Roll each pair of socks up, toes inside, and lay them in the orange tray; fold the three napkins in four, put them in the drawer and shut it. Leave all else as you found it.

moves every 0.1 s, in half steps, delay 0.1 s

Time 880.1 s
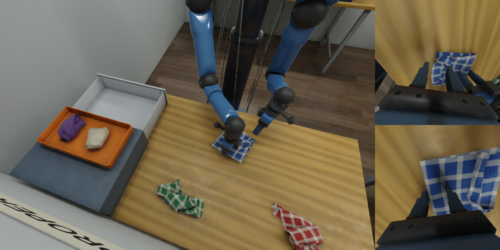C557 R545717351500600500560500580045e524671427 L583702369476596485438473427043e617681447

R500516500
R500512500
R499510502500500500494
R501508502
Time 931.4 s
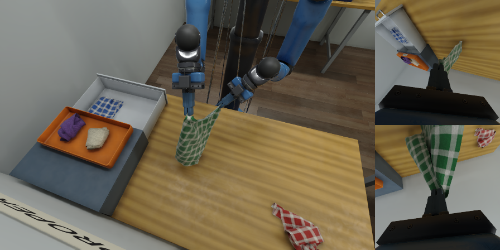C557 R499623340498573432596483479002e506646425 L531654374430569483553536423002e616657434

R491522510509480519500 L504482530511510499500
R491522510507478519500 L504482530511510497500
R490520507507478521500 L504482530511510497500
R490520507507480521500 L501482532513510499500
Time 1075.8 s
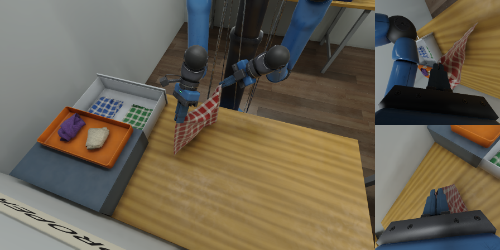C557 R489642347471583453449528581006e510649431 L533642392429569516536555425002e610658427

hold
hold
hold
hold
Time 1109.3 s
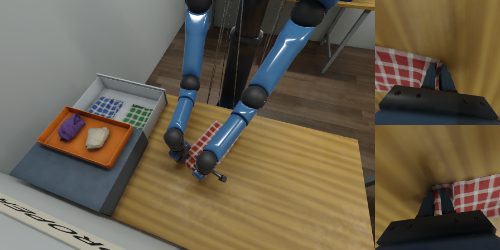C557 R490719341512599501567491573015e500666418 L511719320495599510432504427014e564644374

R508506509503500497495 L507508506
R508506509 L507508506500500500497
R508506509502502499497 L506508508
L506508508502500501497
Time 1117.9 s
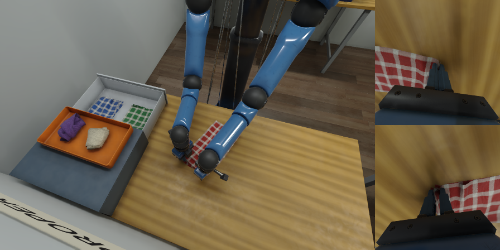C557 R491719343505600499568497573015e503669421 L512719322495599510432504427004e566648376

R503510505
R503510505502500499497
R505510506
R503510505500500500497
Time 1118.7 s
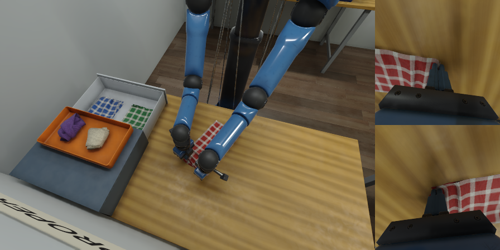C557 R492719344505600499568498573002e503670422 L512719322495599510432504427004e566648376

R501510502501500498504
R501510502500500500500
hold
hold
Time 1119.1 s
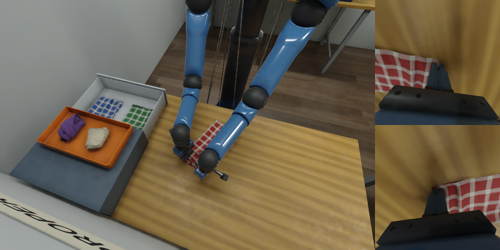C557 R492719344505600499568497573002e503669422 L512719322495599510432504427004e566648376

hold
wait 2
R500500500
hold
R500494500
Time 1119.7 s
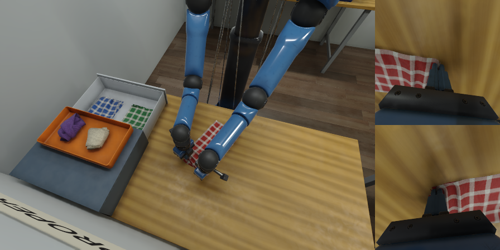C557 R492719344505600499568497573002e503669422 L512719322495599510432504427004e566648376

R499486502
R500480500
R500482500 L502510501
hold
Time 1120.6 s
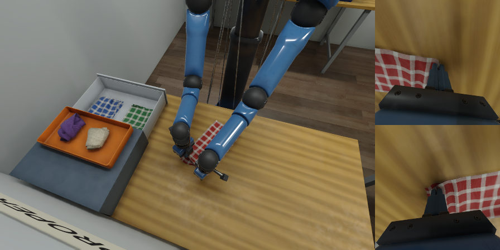C557 R492715344505600499568497573002e503669422 L512719322495599510432504427004e566648376

R497500497
R495502496501498502511
R495502494501498504500
R496502493501500502517
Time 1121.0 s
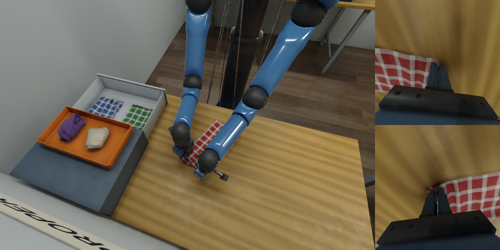C557 R491715344503600500568498573010e503669421 L512719322495599510432504427004e566648376

R494502492
R492500491500500500512
R492500491
R493502490500500500508
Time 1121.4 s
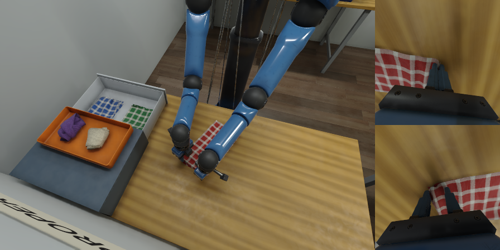C557 R490715342503600500568498573036e503668420 L512719322495599510432504427004e566648376

R495502490
R494500492500500500505
R493504494
R495506494
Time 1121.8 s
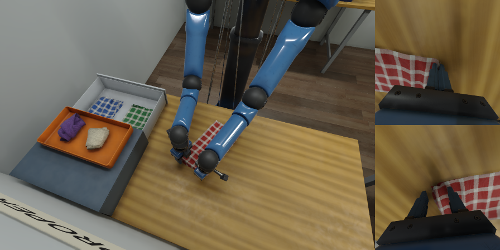C557 R489715341503600500568498573049e502667418 L512719322495599510432504427004e566648376

R497508495
R499510498
R500510500
R500508500
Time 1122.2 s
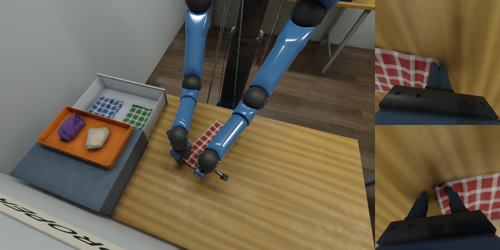C557 R488717340503600500568498573049e502666418 L512719322495599510432504427004e566648376

hold
hold
R501502498
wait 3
R499504498500500500496
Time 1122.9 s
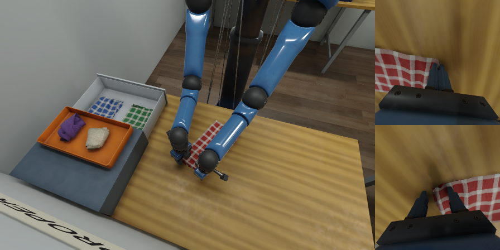C557 R489718340503600500568498573049e502666418 L512719322495599510432504427004e566648376

R497508495
R495510494
R497512497
R498512499
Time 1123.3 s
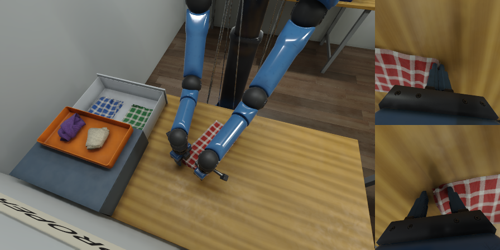C557 R488719340503600500568498573046e502666417 L512719322495599510432504427004e566648376

R500510500
R500508500
hold
R500506500500500500496
R502506501
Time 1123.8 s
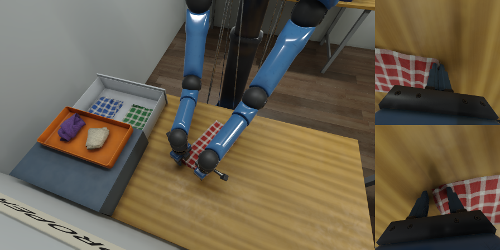C557 R488720340503600501568498573045e502666417 L512719322495599510432504427004e566648376

R502506501499500502495
R503506503
R503506503500500500496
R503506503
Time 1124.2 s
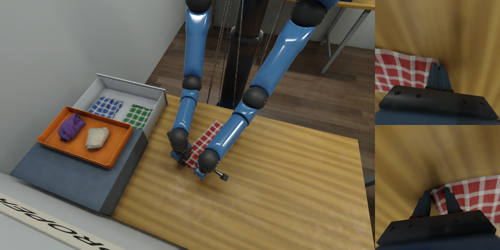C557 R489720340502600500568498573036e502666418 L512719322495599510432504427004e566648376

R503506503500500500495
R505508506
R505508504500500500496
R505506504
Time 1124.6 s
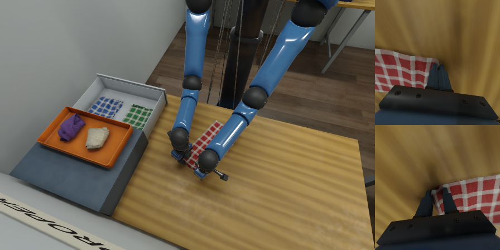C557 R489719341502600500568498573027e502667419 L512719322495599510432504427004e566648376

R503506503500500500496
R503508505
R503508505500500500496
R505508506
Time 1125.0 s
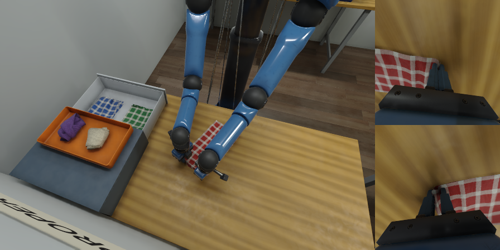C557 R490719341502600500568499573019e503668419 L512719322495599510432504427004e566648376

R505508504500500500496
R505506506
R503508503502500499497
R503508503
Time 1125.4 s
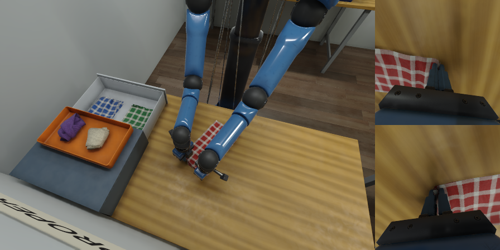C557 R491719342502600500568499573011e503668420 L512719322495599510432504427004e566648376

R503508503500500500497
R503508503
R501508502500500500497
hold
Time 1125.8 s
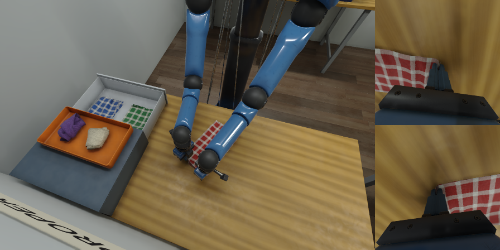C557 R491719343502600500568499573003e504669421 L512719322495599510432504427004e566648376

R501508502502500499500
R501508502502500499504
hold
hold
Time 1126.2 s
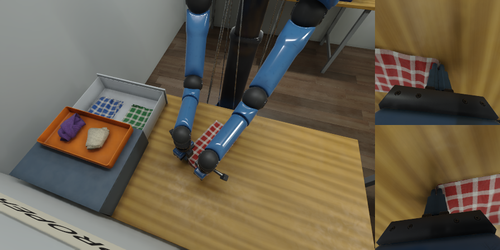C557 R491719343502600500568498573003e504668421 L512719322495599510432504427004e566648376

hold
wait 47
R499506502 L501508502
R501502502500500500500 L503504503500500500500
R503496505 L503500503
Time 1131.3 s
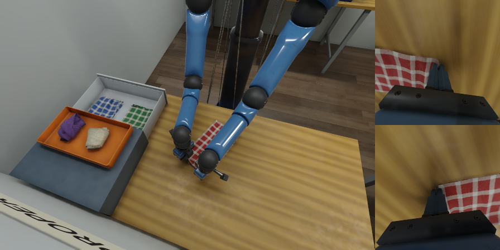C557 R491719343502600500568498573003e504668421 L512719322495599510432504427004e566648376

R505490506 L505492506499500502500
R505480506498500501500 L508482509
R508474509495498503500 L509474511497500503500
R511468512493498502500 L511468512494500505500
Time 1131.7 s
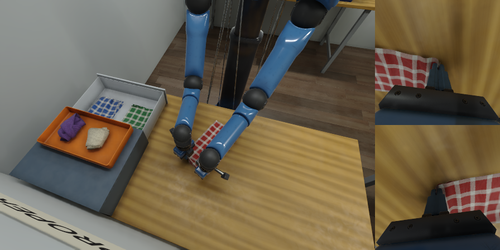C557 R492717344502600500568499573003e504669422 L513718323494599510432503427004e568652378

R513466514493500502500 L513466514494500505500
R514462517491500504500 L516462517494500507500
R517458520489498503500 L519458522493500509500
R522458523484498504500 L523458528491500510500
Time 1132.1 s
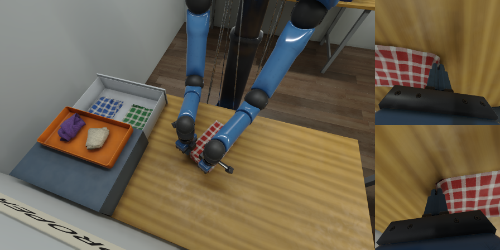C557 R495710346499600493567505574003e506672427 L516710326490599505432497427004e573659384

R523460528482498505500 L525460530491502510500
R527462531481498507500 L530464534491502510500
R530466532482498505500 L532466534490500512500
R534474535484498504500 L535472537490500512500
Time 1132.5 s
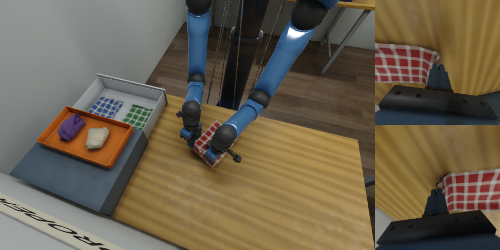C557 R500701352496598480566518573003e509677436 L522701332482598498432486428004e581668392

R535478537488498505500 L536478540488500511500
R535484539490498505500 L538486542488500513500
R536490542490500505500 L539492545488500513500
R538498542488498505500 L541498547488502513500
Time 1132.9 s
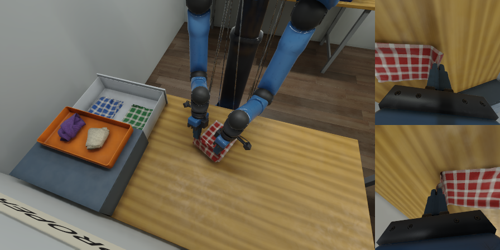C557 R507696360493595470564528572003e512680447 L529696341473596489434473430004e590676403

R540504543486498506500 L539502546490502512500
R538508542486498506500 L539508545490500512500
R538514540486498504500 L542514543488500511500
R536520540486498504500 L540520543488500511500
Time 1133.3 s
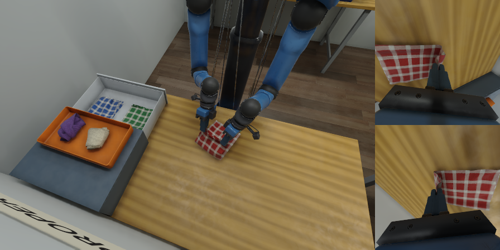C557 R516696370488591461562538569003e513683461 L538696351464591482437461433004e602681417

R536524540486498504500 L538526542490500512500
R535530537489498503500 L536530542491500510500
R534534535491498504500 L535534539493500509500
R530536534491498504500 L532536534494500507500
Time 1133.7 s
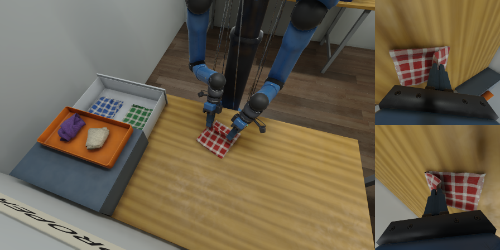C557 R524701378486586452559546566003e510683476 L547701360456586475440451436004e615683435

R525536530491500502500 L529536529494500507500
R521532523494500500500 L522532525494500505500
R518528518496500501500 L519528520497500503500
R513520512 L513520514
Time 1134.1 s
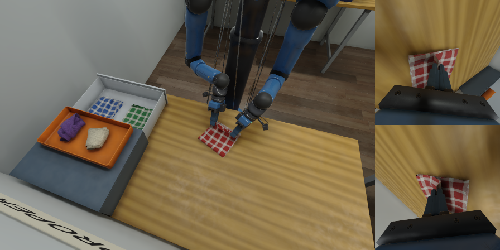C557 R529709385485583446558551563003e504681485 L553709367452583471443446439004e624681448

R507510506 L506512508499500502500
R501504502500498500500 L503504503
R501502502
hold
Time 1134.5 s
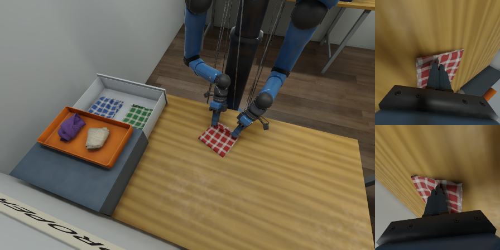C557 R531712386485582445558552563003e502681487 L555712369451582470444444439004e626680452

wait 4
R500498500
hold
hold
hold
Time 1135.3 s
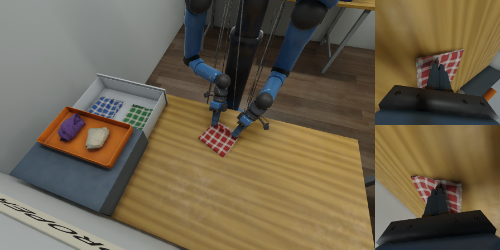C557 R531712387485582445557552563003e502681487 L555712369451582471443445439004e626680452

R501502502 L500502500
R503504503 L501502502
R505506506 L505504506
R507508506 L507506506
R506510508 L507508506
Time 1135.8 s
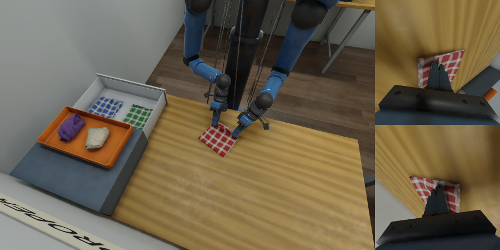C557 R532713387485582445557552563003e502681487 L556713370451582471443445439004e627679453

R507510506500502500510 L505508506498500499510
R507506506500500500505 L505506506500500500503
R505504504500500500510 L503504505500500500509
L503500503
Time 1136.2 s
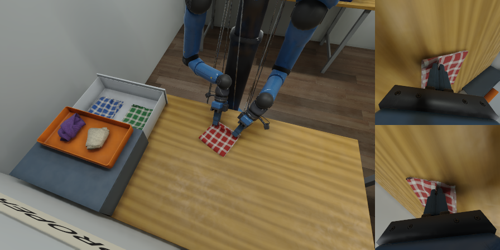C557 R533714389485582445558552563011e501681487 L557714371451582470443444439004e628679455

R501500502501500498508 L501500502502500499516
R505498506504500495500 L503498503506500495500
R507498506508500494506 L505498506506500493515
R507498506509500492500 L506498508509500492500
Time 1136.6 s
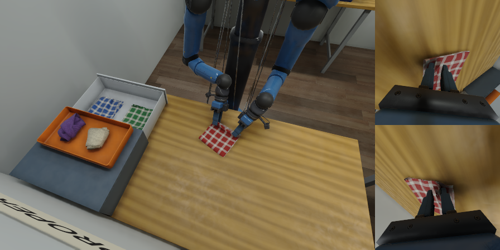C557 R534715390486584447559550564027e501681488 L557714372453584472442447438026e628679454

R506498508509500490504 L508498509511500491504
R509500511512500489500 L510500509512500489500
R511500512513500489504 L509500511512500487503
R511500512514500487500 L511500512514500487500
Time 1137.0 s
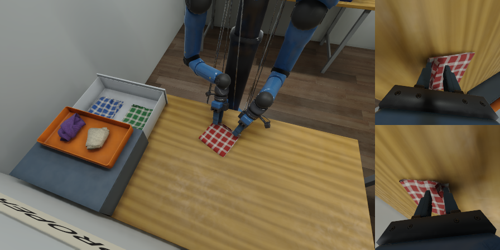C557 R536714392493588454562540567035e502681487 L559714374460589479439457434034e626680451

R511502512514500487500 L513502512514500487500
R511502512514500487500 L511504512514500487500
R511504512514500487500 L511504512515500485500
R509506511515500485500 L509504511515500485500
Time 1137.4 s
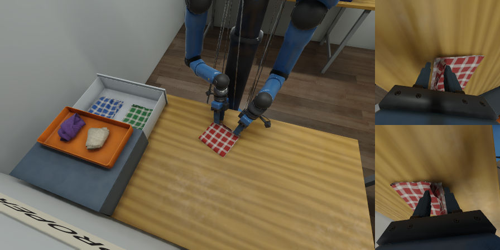C557 R538715394501593464566527571035e504681485 L562715376469594489435470430034e624681447

R507508510517500486503 L509508511517500486503
R508508509515500485500 L508508509517500486500
R507504506514500487500 L507506506512500487500
R505496504509500492500 L505498506507500491500
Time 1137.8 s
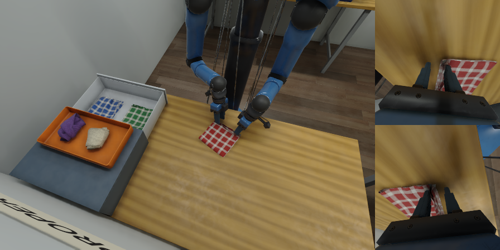C557 R540717396512596474568511573037e507682484 L564716378479598500433485427037e620682442

R503488503506500495500 L501488502
R499478502503500497500 L500478500499500502500
R497470497502500499500 L499472498494498505503
R494464492502500499500 L493466494491498508500
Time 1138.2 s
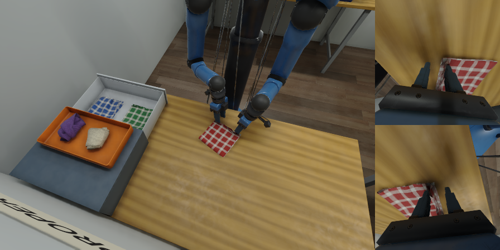C557 R541713397515596478568506573038e508682482 L564713379480598501433487427040e619683440

R491460489501500498504 L489462488489498509500
R487460486 L485460485489498509500
R485462485 L485460485491498508500
R489470488498500499500 L489470488494498507500
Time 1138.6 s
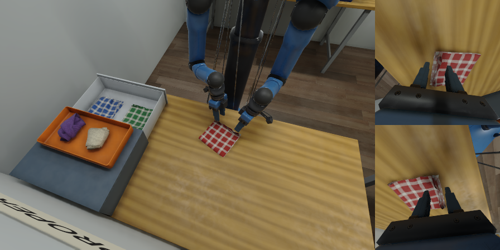C557 R538705394516596479568505573038e510683477 L562705376474596493435477427040e619683440

R494480492496500499500 L494482492494498505500
R497490497 L497490497
hold
hold
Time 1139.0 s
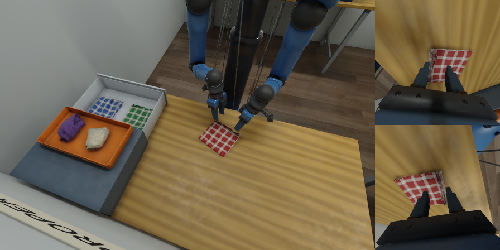C557 R537701393517596477568506573042e511683474 L560701375471595490437473428040e618683438

hold
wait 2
R499500496501500502500 L506498495
R497502489503500503500 L511496491498498499500
R494502477505500504500 L518494482496494499500
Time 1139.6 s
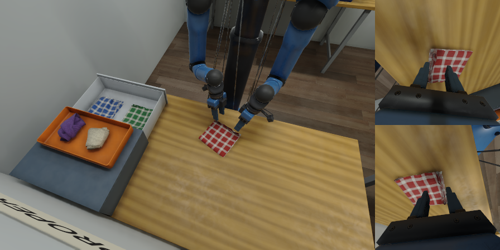C557 R537701392516596477568506573042e511683473 L561701375472595490437473427040e618683438

R491502466505500506503 L529492473494492498500
R489504457505502506500 L540488464492488500500
R488506455503502505504 L546484457490486499500
R487504452500500506500 L551484454490486497500
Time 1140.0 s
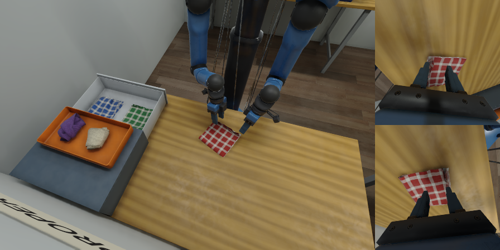C557 R535702385513597481568505573042e513683465 L567699369473595484441470425040e617683439

R487504452500500506500 L551484452491486495500
R487504452502502507500 L551484452491486495500
R486506454504502507500 L550486450491486495500
R486510454506500508500 L550486450491486495500
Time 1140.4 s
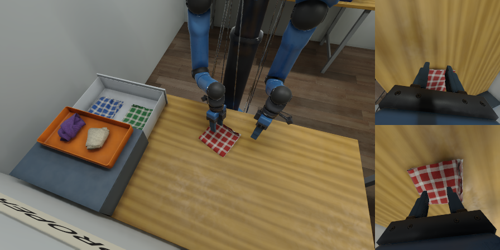C557 R532703375508598482568508573046e515682455 L578696359477594475448466421040e615683437

R485514456507500506503 L548488449493488496500
R484520460509500505500 L548488447493488496500
R486524463513500504500 L548488447493488494500
R487526467515500504500 L548488449495488494500
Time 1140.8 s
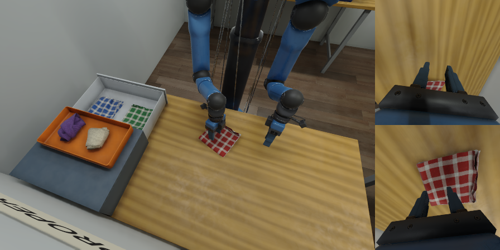C557 R529706365503599488568506573046e516680445 L589693347482593468455463419040e613683431

R487526471513500504503 L545490451497488497500
R493522481512500501503 L539492459497490497500
R496520491508500500503 L530492467497492495500
R499516498504500501503 L521494479497494497500
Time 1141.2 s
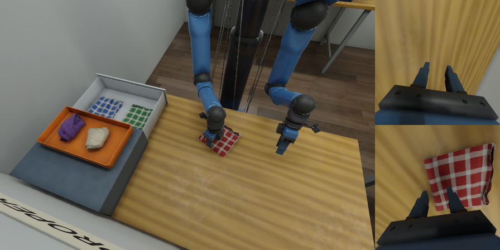C557 R527712359501600499568500573046e516676436 L599691337488592464461462416040e612683423

R498514499 L512496487
R500510500
R500506500 L501498498
hold
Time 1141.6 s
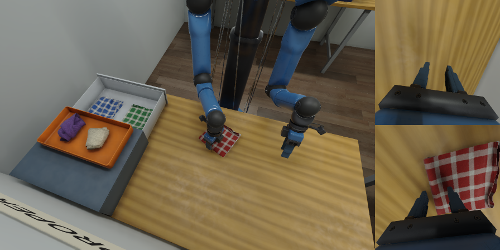C557 R526715359501600501568499573049e516676435 L602690333490592462463462416040e612682420

hold
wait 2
R500504500
R500514500
R498520499
